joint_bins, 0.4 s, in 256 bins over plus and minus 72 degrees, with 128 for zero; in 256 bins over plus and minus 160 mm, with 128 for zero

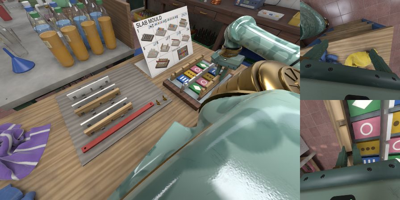R joints 118 127 -103 112 127 -131 -50, 162 -603 919, -15 3 -99, 98 -13 -16, 14. L joints 82 128 -72 117 135 -107 -10, 204 578 1013, 1 0 -100, 57 82 1, 110. Torso joints 284. Base. Head -48 54. Camera 137 -54 1309, 39 -44 -81, -74 -67 0

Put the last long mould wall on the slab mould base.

131 129 125 127 126 127 128 0 128 128 128 128 128 128 128 255 129 128 128 128 128 128
